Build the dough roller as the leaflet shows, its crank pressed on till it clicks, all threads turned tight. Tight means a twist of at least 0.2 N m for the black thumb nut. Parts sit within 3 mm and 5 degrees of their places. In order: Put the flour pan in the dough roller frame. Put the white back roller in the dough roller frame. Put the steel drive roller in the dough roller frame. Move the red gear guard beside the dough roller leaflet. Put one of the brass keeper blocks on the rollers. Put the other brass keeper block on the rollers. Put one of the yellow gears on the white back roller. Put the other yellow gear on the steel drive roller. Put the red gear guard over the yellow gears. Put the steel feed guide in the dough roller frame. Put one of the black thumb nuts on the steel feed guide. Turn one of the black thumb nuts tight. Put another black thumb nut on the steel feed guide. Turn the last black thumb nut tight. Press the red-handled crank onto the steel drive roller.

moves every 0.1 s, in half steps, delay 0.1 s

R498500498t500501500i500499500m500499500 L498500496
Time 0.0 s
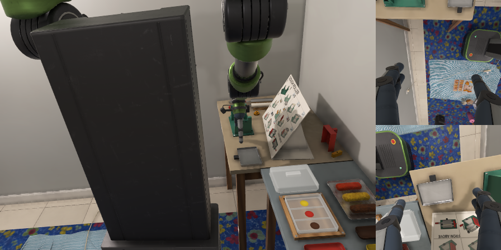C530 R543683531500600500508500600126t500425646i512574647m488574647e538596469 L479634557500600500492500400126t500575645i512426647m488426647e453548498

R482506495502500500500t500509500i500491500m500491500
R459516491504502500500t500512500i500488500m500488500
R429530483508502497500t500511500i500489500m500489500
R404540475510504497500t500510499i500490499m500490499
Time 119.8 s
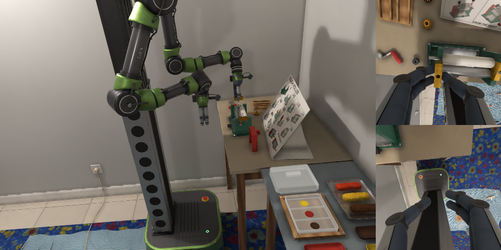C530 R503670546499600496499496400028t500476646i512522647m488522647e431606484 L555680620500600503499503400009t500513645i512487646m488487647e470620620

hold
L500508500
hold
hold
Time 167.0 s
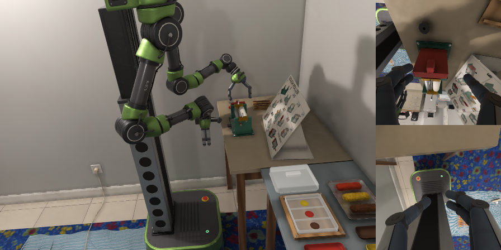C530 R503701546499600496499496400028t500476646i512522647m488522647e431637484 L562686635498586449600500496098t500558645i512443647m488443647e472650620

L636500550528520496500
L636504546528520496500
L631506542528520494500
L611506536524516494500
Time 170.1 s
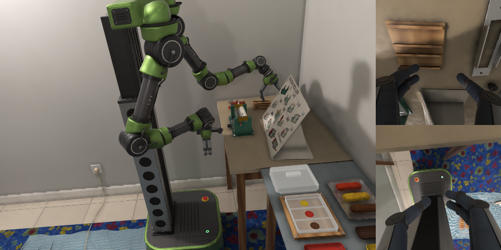C530 R503715546499600496499496400028t500476646i512522647m488522647e431652484 L612702652499598481599498484070t500544646i512457647m488457647e513655635

L624510523525476486500t500499500i500501500m500501500
L620510521523478486500t500483497i500514498m500514498
L600508517519482489500t500504500i500499500m500499500
L577506512515486491500i500498500m500498500
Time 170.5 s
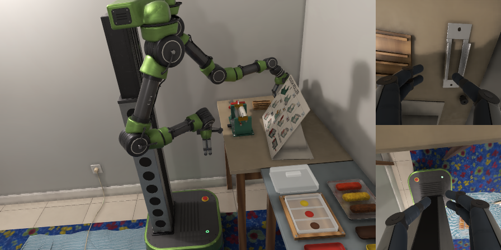C530 R503715546499600496499496400028t500476646i512522647m488522647e431652484 L632704655507600494600493496049t500532645i512466646m488466646e526647636

L545504509
hold
L506500502
hold
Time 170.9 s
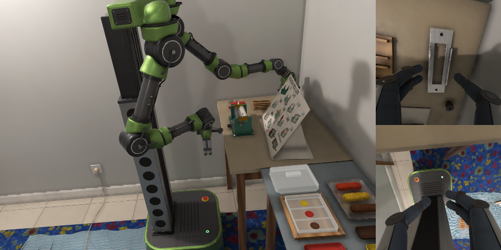C530 R503715546499600496499496400028t500476646i512522647m488522647e431652484 L640705657510599500599490500060t500539645i512462646m488462646e534641636

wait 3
L500518500
L502532500502498500500
L504544500
L504542500
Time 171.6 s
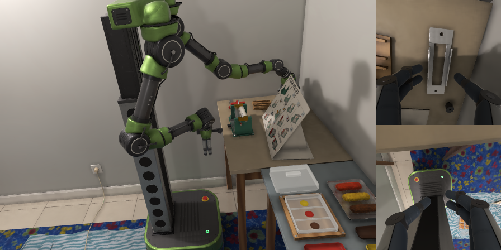C530 R503715546499600496499496400028t500476646i512522647m488522647e431652484 L640707657510599500599490500061t500539645i512462646m488462646e534641636

L504538500
L502532500
L500524500
hold
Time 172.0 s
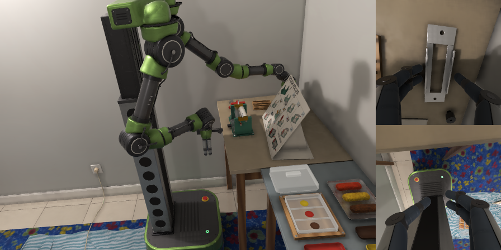C530 R503715546499600496499496400028t500476646i512522647m488522647e431652484 L641713657510599501599490501061t500539645i512462646m488462646e537638636

hold
hold
hold
Lt500495500i500505500m500505500
hold
